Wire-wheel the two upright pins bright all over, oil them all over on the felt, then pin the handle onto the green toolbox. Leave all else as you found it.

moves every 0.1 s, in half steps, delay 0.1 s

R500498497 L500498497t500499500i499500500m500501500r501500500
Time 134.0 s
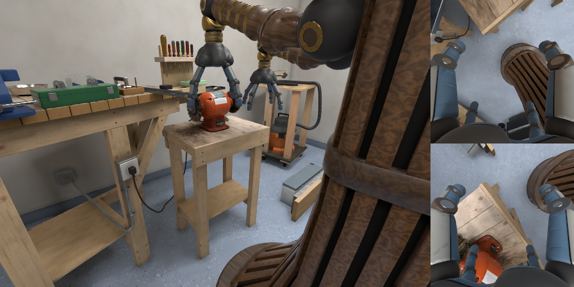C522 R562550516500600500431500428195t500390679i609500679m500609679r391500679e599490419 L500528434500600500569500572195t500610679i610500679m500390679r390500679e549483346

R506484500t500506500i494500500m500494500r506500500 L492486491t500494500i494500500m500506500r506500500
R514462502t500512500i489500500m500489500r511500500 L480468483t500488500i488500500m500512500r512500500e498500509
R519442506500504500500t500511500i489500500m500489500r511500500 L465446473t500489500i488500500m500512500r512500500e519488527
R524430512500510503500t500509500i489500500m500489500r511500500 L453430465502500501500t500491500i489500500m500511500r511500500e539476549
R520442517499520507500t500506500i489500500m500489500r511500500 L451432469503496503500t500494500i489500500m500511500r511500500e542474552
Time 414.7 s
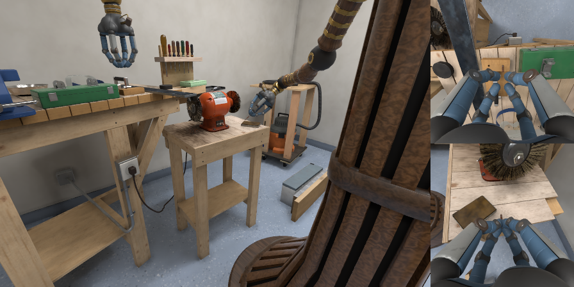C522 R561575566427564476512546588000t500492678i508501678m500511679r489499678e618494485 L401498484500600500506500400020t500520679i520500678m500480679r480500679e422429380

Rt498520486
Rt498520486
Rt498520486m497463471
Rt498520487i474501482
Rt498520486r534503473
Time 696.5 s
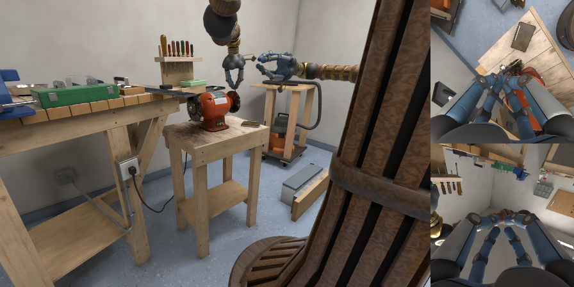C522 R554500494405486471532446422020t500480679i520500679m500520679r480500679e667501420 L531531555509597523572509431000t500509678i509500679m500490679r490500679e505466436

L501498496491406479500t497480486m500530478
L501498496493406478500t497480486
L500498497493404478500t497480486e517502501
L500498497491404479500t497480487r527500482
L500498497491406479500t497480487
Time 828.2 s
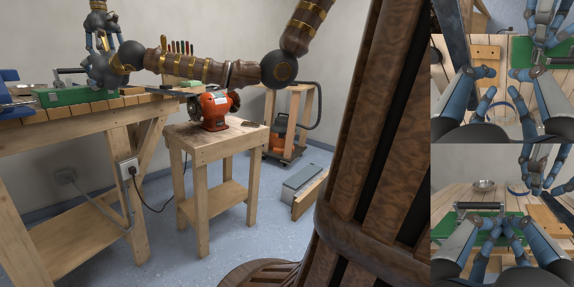C522 R389511450424526560558568544011t500484678i514499678m500514677r485500677e546503401 L388495484500600500512500401043t500531679i532500679m500468679r469500679e421425384

R518494489t500498501
R515494492i501500500
R508494494t500501500i499500500
hold
Rt500501500i499501500
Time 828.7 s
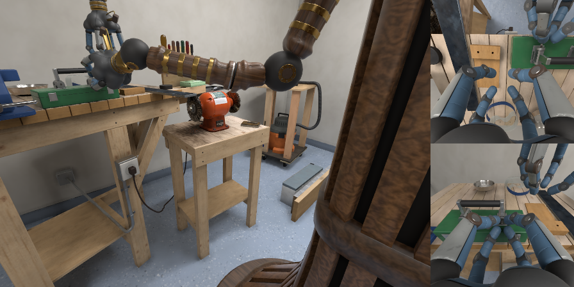C522 R392510447424526560558568544018t500481679i519499679m500518679r482500679e549504400 L388495484500600500512500401043t500531679i532500679m500468679r469500679e421425384

Rt500501500i499501500m500499500
R504498501t500501500i498501500m500498500r502500500
R503498503497500497500t500504500i495500500m500495500r504500500
R503498503494500495500t500504500i495500500m500495500r505500500e490494512
R500494506494500495500t500504500i494500500m500495500r505500500e486492532
R501494508494500495500t500505500i494500500m500494500r505500500e486490551
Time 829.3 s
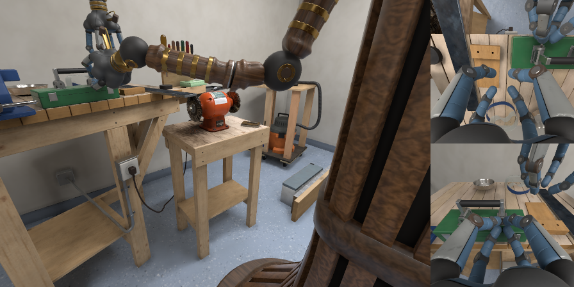C522 R391510448425529560560568543011t500484679i515500679m500515679r485500679e548503401 L388495484500600500512500401043t500531679i532500679m500468679r469500679e421425384

R505502510494500492500i494500500m500494500r505500500e489488556
R508508509495500490500t500505500i493500499m500494499r506500499e491490548
R506504508495500493500t500506499m500494498r507500499e490490533
R504502501495500496500t500507499m500494498e492492519
R503498500t500504497i492500496m500492496r507500496
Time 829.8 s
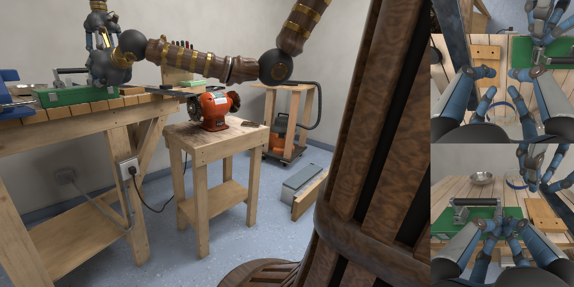C522 R392511450427536558564566539004t500488680i512500681m500512681r488500681e547501413 L388495484500600500512500401043t500531679i532500679m500468679r469500679e421425384

Rt500506497i489500495m500489495r509500495
Rr510500495
R503498500t500507497
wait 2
R502498501t500506497i491500495m500490495r509500495
R499498502m499491495
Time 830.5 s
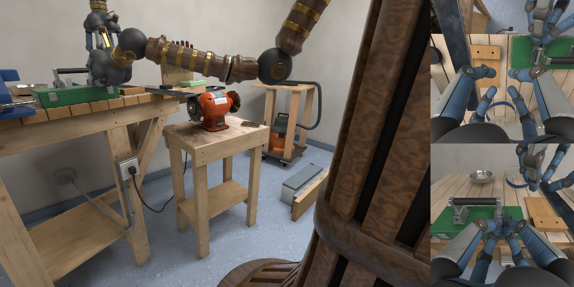C522 R392511450427537558565566539003t500489680i511500682m500511681r489500681e546501414 L388495484500600500512500401043t500531679i532500679m500468679r469500679e421425384

R499498502i491499495
R500498503m500491495r508499495
R500496503t500505496
Ri491500495
R503498500
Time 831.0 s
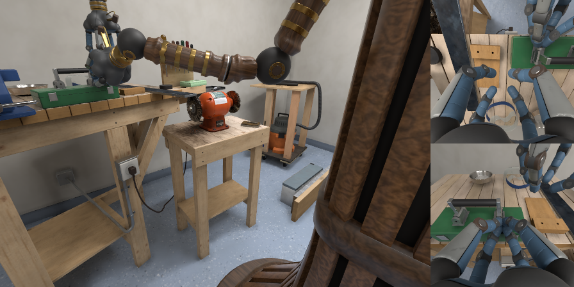C522 R391511451427537558565566539003t500488680i511499681m500511681r489500681e546500414 L388495484500600500512500401043t500531679i532500679m500468679r469500679e421425384

Ri492500495m500492495
hold
Rr508499496
Rt500505497
Rm499493496r507499496
R504498498i492499496
R512494492
R522490487
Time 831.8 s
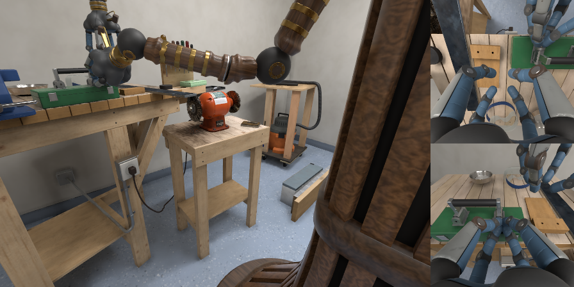C522 R391511451428537558565566539003t500488679i511499681m500511680r489499680e546501414 L388495484500600500512500401043t500531679i532500679m500468679r469500679e421425384

R536488483495502503500i493500496
R549484486487506510500t500505497r507499496
R564484502470514519500t500501498i498500497m500498497r502499497
R576486522453522531500t500495499i506500498m500506498r494499498
R584488540439530540500t500491499i511500499m500512499r489499499
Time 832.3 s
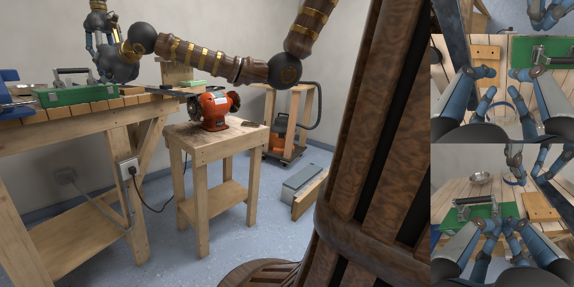C522 R402508448428539557561575526004t500487679i511499680m500511680r489499680e555505410 L388495484500600500512500401043t500531679i532500679m500468679r469500679e421425384

R588492548431534544500t500491500i511500500
R589494550431536544500t500495501i507500501m500508501r493500501
R589496550431538544500t500499500m500503500
R589498550430538543500i500501500r500501500
R589502550431540541500m500499500
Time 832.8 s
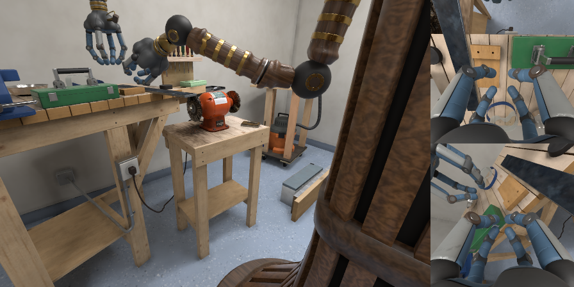C522 R425507460428545553523588457024t500478679i522499679m500522679r479498679e573510402 L388495484500600500512500401043t500531679i532500679m500468679r469500679e421425385

R588504548432540540500i499501500
R588506548431542538500r501501500
R589510550431542538500t500501501m500499500
R588514548431544538500
R588514548432546537500i499500499m500499500r501501500
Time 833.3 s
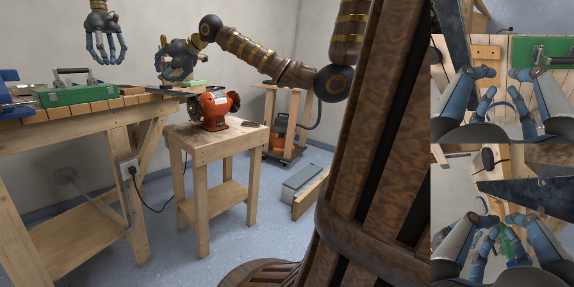C522 R450509474429551548469539413022t500479678i521500679m500521679r479499679e586512395 L388495484500600500512500401043t500531679i532500679m500468679r469500679e421425385

R588516548433546535500m500499500
R589522547432546534500i499500500r501500500
R588522548432546534500
R588524548433548532500
R588528548433550532500
